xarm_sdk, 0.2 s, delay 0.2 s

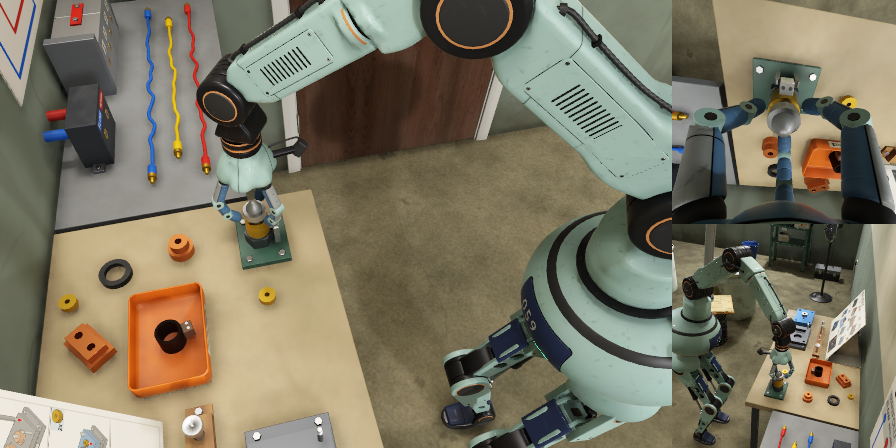R 495 -271 98, 0 0 -100, 36 93 0, 48, tips 0 -32 146, 28 16 146, -28 17 146. Base. Camera 483 319 794, -13 -60 -79, -98 22 0
arm.set_servo_cartesian([495.0, -271.4, 97.5, 179.8, 0.0, 158.8])
arm.set_gripper_position(290)
arm.move_thumb(0.0, -32.4, 146.5)
arm.move_index(27.9, 15.9, 146.2)
arm.move_middle(-27.6, 16.5, 146.2)
base.move(0.0, 0.0, 0.0)

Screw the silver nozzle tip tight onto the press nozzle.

arm.set_servo_cartesian([494.9, -271.4, 97.4, 179.8, 0.0, 212.7])
arm.set_gripper_position(237)
arm.move_thumb(0.0, -27.4, 146.5)
arm.move_index(23.9, 13.9, 146.2)
arm.move_middle(-24.6, 13.6, 146.2)
base.move(-0.1, 0.0, 0.0)
